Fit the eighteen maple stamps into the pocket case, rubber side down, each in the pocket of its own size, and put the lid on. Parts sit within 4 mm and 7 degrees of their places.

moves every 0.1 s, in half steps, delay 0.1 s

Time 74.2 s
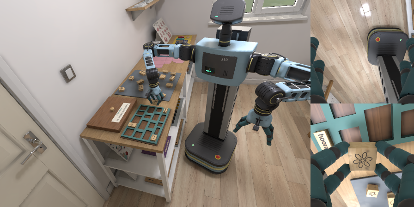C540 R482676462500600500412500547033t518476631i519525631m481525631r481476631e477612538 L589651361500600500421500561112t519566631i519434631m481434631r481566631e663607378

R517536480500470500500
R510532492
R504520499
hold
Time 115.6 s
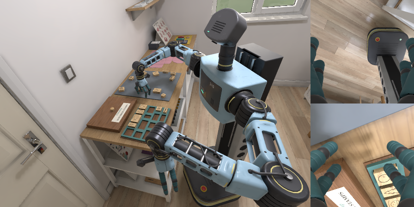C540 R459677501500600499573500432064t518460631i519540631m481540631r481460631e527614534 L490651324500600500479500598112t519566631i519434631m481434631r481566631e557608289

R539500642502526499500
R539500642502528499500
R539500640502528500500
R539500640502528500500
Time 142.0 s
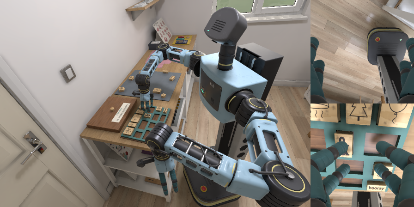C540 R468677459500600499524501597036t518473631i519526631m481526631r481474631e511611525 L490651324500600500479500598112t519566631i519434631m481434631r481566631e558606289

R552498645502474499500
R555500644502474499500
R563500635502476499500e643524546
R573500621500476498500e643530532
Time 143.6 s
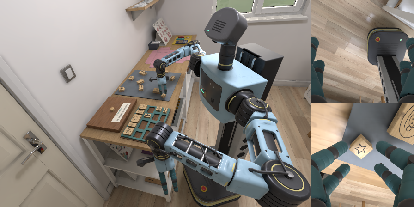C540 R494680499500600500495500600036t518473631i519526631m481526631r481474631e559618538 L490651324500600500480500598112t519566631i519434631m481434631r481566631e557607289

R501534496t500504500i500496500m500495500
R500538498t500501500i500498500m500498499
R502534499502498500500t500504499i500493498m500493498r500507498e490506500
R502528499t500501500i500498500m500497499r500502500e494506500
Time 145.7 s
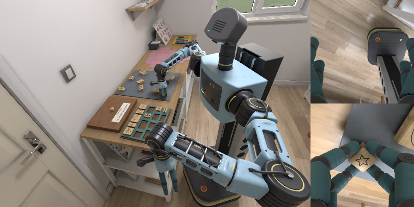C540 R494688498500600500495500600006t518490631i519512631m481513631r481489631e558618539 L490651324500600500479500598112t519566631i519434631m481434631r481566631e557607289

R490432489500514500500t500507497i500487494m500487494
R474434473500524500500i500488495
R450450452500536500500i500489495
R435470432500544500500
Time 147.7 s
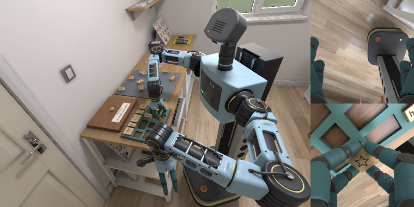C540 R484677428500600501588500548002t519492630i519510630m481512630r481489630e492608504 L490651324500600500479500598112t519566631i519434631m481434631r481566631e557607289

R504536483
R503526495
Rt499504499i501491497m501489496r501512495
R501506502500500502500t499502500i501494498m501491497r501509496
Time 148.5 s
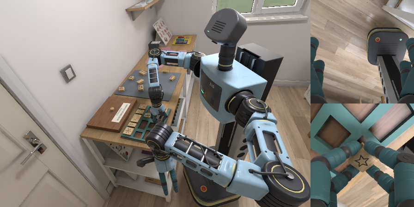C540 R484682424500600500591500542004t519490631i519510630m481512630r481489630e489610498 L490651324500600500479500598112t519566631i519434631m481434631r481566631e558607289

R501506502500502500500
R501514504
R501520504
R501522502i501493498m501491497r501510496
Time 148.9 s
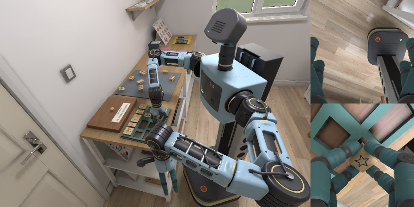C540 R484684425500600500591500541004t519491630i519510630m481512630r481489630e489610499 L490651324500600500479500598112t519566631i519434631m481434631r481566631e558607289

R502522500
R502520500
R502514500i501493497m501491496r501510496
R501508502
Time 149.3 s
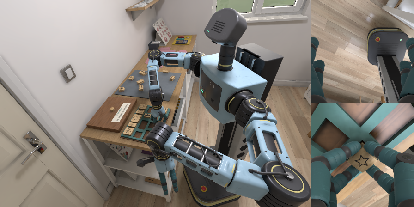C540 R484687424500600500591500541004t519491630i519510630m481512630r481489630e489612498 L490651324500600500479500598112t519566631i519434631m481434631r481566631e558607289

hold
hold
hold
Ri501495498m501493498r501508497
Rt500501499i500498499m500498499r500503499
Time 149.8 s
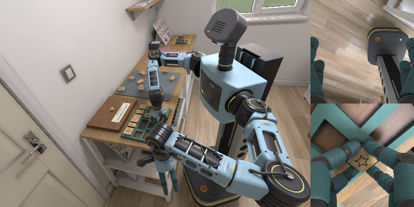C540 R484688425500600500591500541004t519490630i519510630m481512630r481489630e489612498 L490651324500600500479500598112t519566631i519434631m481434631r481566631e558607289

Rt500499500i500501500m500501500r500499500
Rt500497500i500503500m500503500r500497500
Rt500495500i500505500m500505500r500495500
Rt500486500i500513500m500513500r500487500
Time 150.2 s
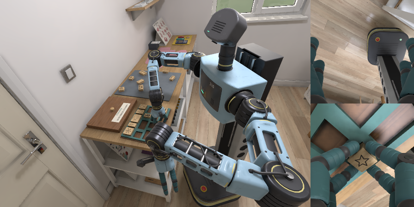C540 R484688425500600500591500541010t519487630i519513631m481515630r481486631e489612498 L490651324500600500479500598112t519566631i519434631m481434631r481566631e558607289

hold
Rt500492500i500508500m500506500r500493500
hold
hold
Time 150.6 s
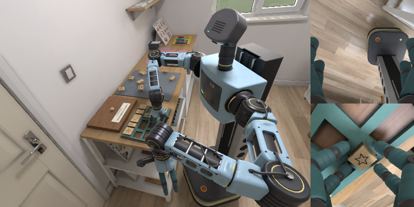C540 R484688425500600500591500541032t519476631i519524631m481525630r481476631e489612498 L490651324500600500479500598112t519566631i519434631m481434631r481566631e558607289

R502498500
R502494500
R502488500
R501470502
R502452509500498500500
R498442534500494500500
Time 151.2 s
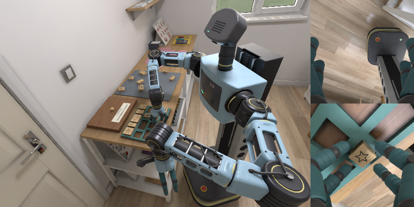C540 R484685425500600500591500541032t519476631i519524631m481524630r481476631e489611498 L490651324500600500479500598112t519566631i519434631m481434631r481566631e558607289

R492446566500490500500
R487462602500486500500
R480480627500482500500
R479492641500480498500e591504607
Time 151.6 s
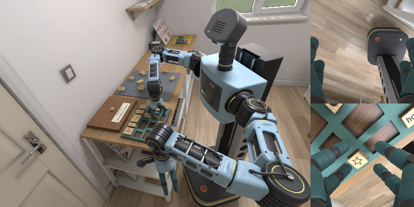C540 R482678435499600500589501546032t519476631i519524631m481524630r481476631e494608507 L490651324500600500479500598112t519566631i519434631m481434631r481566631e558607289

R479498647500478498500e602510604
R481500650502478499500 Le496502501
R483500650502478500500
R491502652502480500500
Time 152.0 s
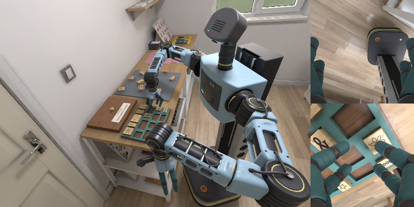C540 R479677458500600499583500556032t519476631i519524631m481524630r481476631e510610525 L490651324500600500479500598112t519566631i519434631m481434631r481566631e558607289

R497500652502480500500
R511500653502480500500
R520500651502478500500
R528500651502478500500e624526523
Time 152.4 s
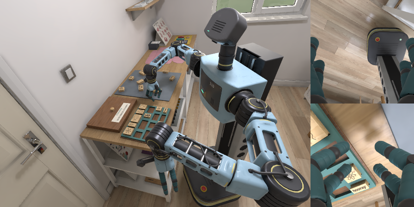C540 R478677485500600499575501566032t519476631i519524631m481524630r481476631e535615537 L490651324500600500479500598112t519566631i519434631m481434631r481566631e557608289

R534500651504478501500e622530514
R537500649502480500500
R540502646502480499500
R539502648502480499500
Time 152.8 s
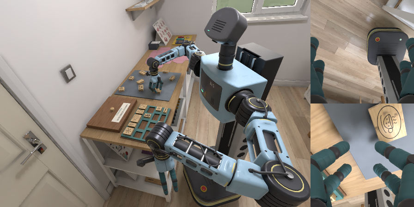C540 R483677509499600499567501574032t519476631i519524631m481524630r481476631e554619539 L490651324500600500479500598112t519566631i519434631m481434631r481566631e557607289

R539500648502478499500
R539500648502478499500e566512490
R539498648502478500500
R539500648502480500500
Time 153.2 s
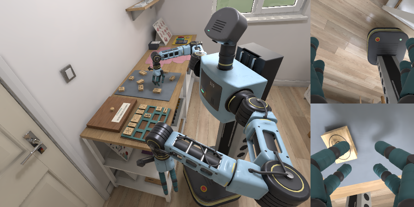C540 R488677529500600499559501581032t519476631i519524631m481524630r481476631e563620538 L490651324500600500479500598112t519566631i519434631m481434631r481566631e557607289

R539500650502480500500
R539500650504478499500e513498497
R539498650504478501500e504500499
R539498648504478501500e489502503
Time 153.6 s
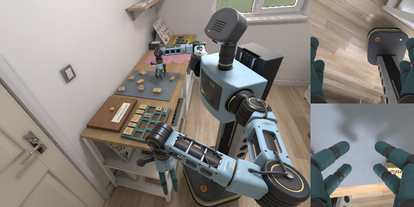C540 R494677553500600499549501587032t519476631i519524631m481524630r481476631e569620537 L490651324500600500479500598112t519566631i519434631m481434631r481566631e557607289

R540498646502480500500e480498505
R537500639502480499500e469494507
R535500631502482499500e459494508
R529502613504484499500
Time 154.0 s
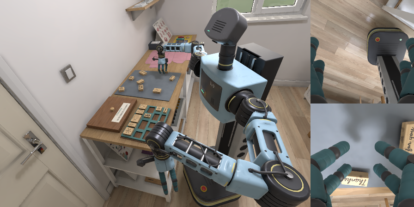C540 R499677575500600498539502592032t519476631i519524631m481524630r481476631e566620537 L490651324500600500479500598112t519566631i519434631m481434631r481566631e557608289

R526504595504486501500
R522510569504490501500
R515514547
R510512525
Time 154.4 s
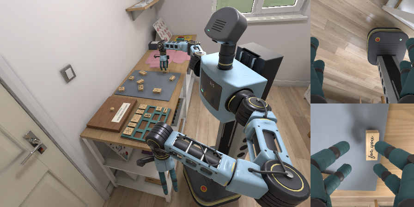C540 R503679591500600499532501595032t519476631i519524631m481524630r481476631e558619538 L490651324500600500479500598112t519566631i519434631m481434631r481566631e557607289

R505506512
hold
R502498500502498500500
hold
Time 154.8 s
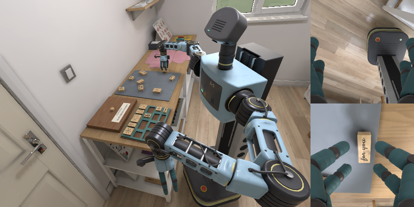C540 R504680592500600500531500595032t519476631i519524631m481524630r481476631e558619538 L490651324500600500479500598112t519566631i519434631m481434631r481566631e557607289

hold
hold
R504510501
R506522501
R506532501
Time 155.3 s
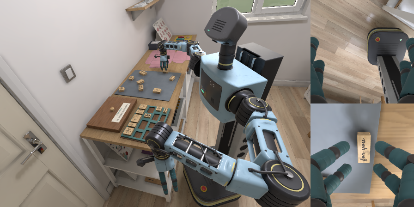C540 R504680593500600500531500595032t519476631i519524631m481524630r481476631e558619538 L490651324500600500479500598112t519566631i519434631m481434631r481566631e557607289

R506536501
R504532501
R502526500
R502516499
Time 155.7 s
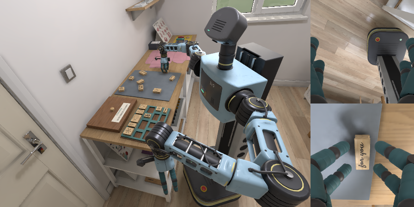C540 R504686593500600500531500595032t519476631i519524631m481524630r481476631e557620538 L490651324500600500479500598112t519566631i519434631m481434631r481566631e557607289

hold
hold
hold
hold
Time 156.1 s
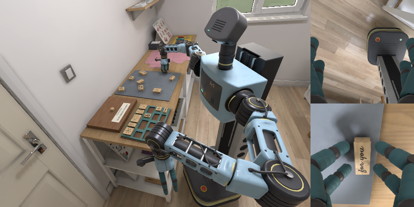C540 R504688593500600500531500595032t519476631i519524631m481524630r481476631e557620538 L490651324500600500479500598112t519566631i519434631m481434631r481566631e557607289

hold
hold
hold
R503498497
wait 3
Rt500504500i500496500m500496500r500504500
R502500499
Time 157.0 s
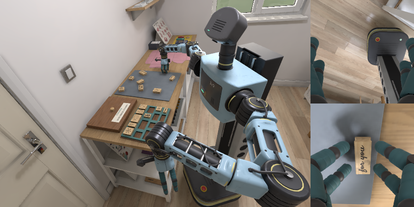C540 R504688593500600500531500595031t519477631i519524631m481524630r481476631e557620538 L490651324500600500479500598112t519566631i519434631m481434631r481566631e557607289

Rm500496501
Rt500504501i500496501m500497501r500504501
Ri500496500m500496500r500504500
Rt500504500i500496500m500495500r500504500
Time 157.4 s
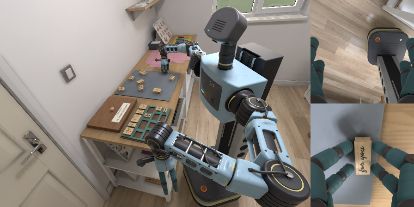C540 R504688593500600500531500595021t519482631i519519631m481519631r481481631e557620538 L490651324500600500479500598112t519566631i519434631m481434631r481566631e557607289

Rt500506500i500495500m500495500r500505500
R500494500t500502500i500498500m500499500r500501500
R500480500t500505498i500493497m500493497r500507497
R500462498500502500500t500508496i500486495m500487495r500512495e504500501
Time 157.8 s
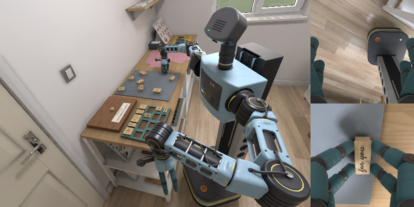C540 R504688593500600500531500595019t519483632i519518632m481518632r481482631e557620538 L490651324500600500479500598112t519566631i519434631m481434631r481566631e557607289

R501440488500506498500t500510496i500484494m500485494r500515494
R497428472500512500500i500485494r500514495
R488438439500520500500
R480458406500528500500e547500493
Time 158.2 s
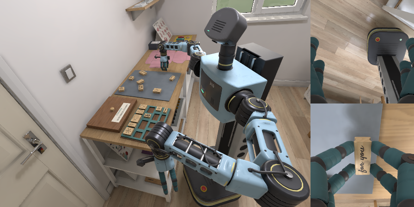C540 R504679591500600500534500594017t519484631i519517631m481517631r481484631e559619538 L490651324500600500479500598112t519566631i519434631m481434631r481566631e557607289

R472480380500532500500e548506491
R468492366498534500500e542510490
R465496359498536500500e529508493
R466498355498536500500e516506496
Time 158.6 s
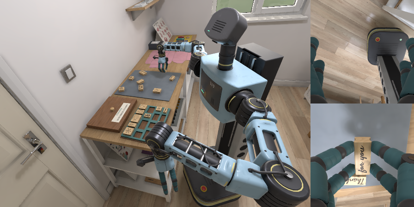C540 R499676573500600501550499587017t519484631i519517631m481517631r481484631e567620537 L490651324500600500479500598112t519566631i519434631m481434631r481566631e557608289

R468498356498536500500e507506498
R467500353498536500500e500502500
R466500355496536501500e487502503
R466500355496536501500e478502505
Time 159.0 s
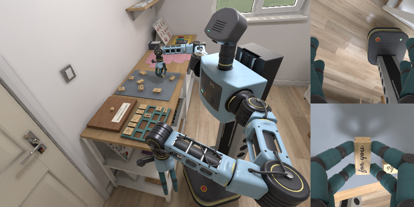C540 R493675550500600502566499575017t519484631i519517631m481517631r481484631e569620536 L490651324500600500479500598112t519566631i519434631m481434631r481566631e557607289

R466500355496536501500e463500507
R466500355498536500500e456498510
R467500353498536500500
R467498353498536500500
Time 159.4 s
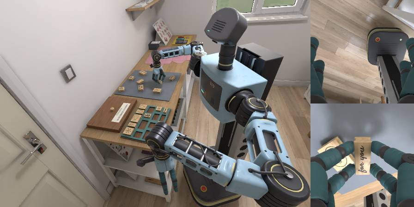C540 R488676528500600501580499561017t519484631i519517631m481517631r481484631e564620537 L490651324500600500479500598112t519566631i519434631m481434631r481566631e557607289

R466498355498536501500
R468500356498536501500
R470500356498536501500
R473500355498536500500
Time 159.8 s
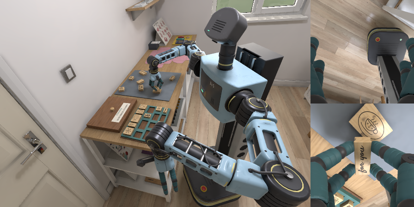C540 R482675505500600501590500544017t519484631i519517631m481517631r481484631e552618539 L490651324500600500479500598112t519566631i519434631m481434631r481566631e557607289

R479500353498534500500
R486500352498534500500
R492500352498536501500
R498500351498536501500e379476449
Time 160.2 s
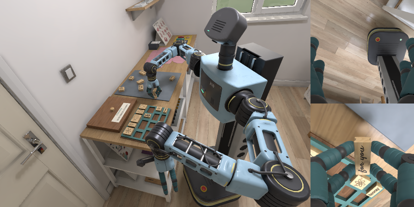C540 R478676479500600501597500523017t519484631i519517631m481517631r481484631e529613535 L490651324500600500480500598112t519566631i519434631m481434631r481566631e557607289

R505500351498536501500e379470439
R506498351498536500500e378474426
R508498354498536500500e381474408
R506500353498536500500
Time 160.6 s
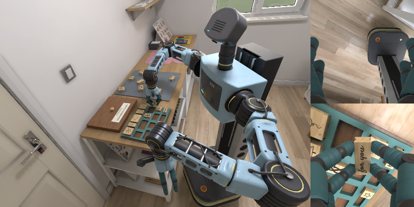C540 R478675456500600501600500504017t519484631i519517631m481517631r481484631e509609524 L490651324500600500479500598112t519566631i519434631m481434631r481566631e557607289

R506500351498536500500
R508500352498536501500
R508500354498534501500
R508500360498534501500
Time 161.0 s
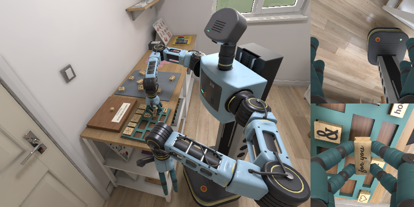C540 R478676435500600502599500486017t519484631i519517631m481517631r481484631e496607510 L490651324500600500479500598112t519566631i519434631m481434631r481566631e557607289

R507504374498532501500e447496382
R507508390498528501500
R505522421496522501500
R504534451496516499500
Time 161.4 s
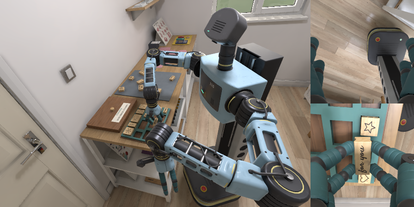C540 R479677414500600501595500469017t519484631i519517631m481517631r481484631e486607488 L490651324500600500479500598112t519566631i519434631m481434631r481566631e557607289

R503536478
R504530493
R502518499
R502510500500500502500
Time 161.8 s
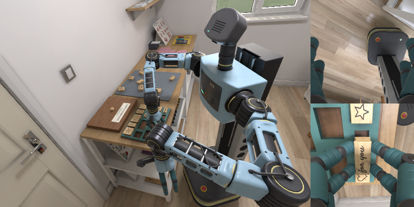C540 R479682411501600500594499465017t519484631i519517631m481517631r481484631e485609485 L490651324500600500480500598112t519566631i519434631m481434631r481566631e557607289

hold
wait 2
R501498502
hold
R501498504
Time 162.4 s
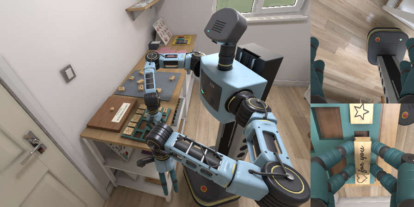C540 R479682411500600500594500465017t519484631i519517631m481517631r481484631e485609485 L490651324500600500479500598112t519566631i519434631m481434631r481566631e557607289

hold
hold
hold
R501506504
R501514504500498500500
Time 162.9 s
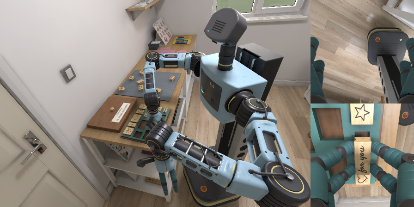C540 R479683411500600500594500465017t519484631i519517631m481517631r481484631e485609485 L490651324500600500479500598112t519566631i519434631m481434631r481566631e557607289

R501520504
R501522502
R501522502
R503522503
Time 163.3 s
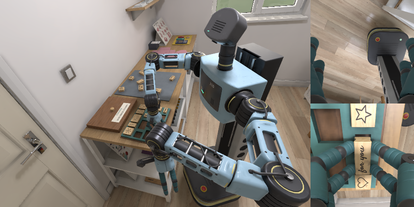C540 R479686411500600500594500466017t519484631i519517631m481517631r481484631e485611485 L490651324500600500479500598112t519566631i519434631m481434631r481566631e557607289

R503516503
hold
hold
hold
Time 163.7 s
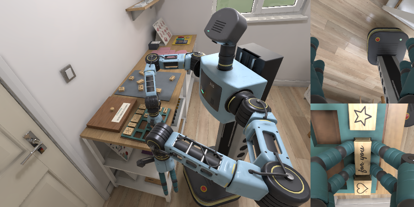C540 R479688411500600500594500466017t519484631i519517631m481517631r481484631e485612485 L490651324500600500479500598112t519566631i519434631m481434631r481566631e557607289

hold
Rt500504499i500492497m500493497r500507498
Rt500499500i500499500m500499500r500499500
Rt500498500i500502500m500502500r500498500
R502498500t500496500i500504500m500504500r500496500
Rt500490500i500511500m500511500r500490500
